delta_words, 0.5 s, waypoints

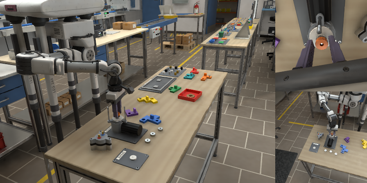R -116 528 1008, 0 100 0, -33 0 -94, 31. Base. Camera 628, -1 39 92, 100 4 0

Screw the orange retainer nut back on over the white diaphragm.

R right 1 cw 12 close 11 B500500500
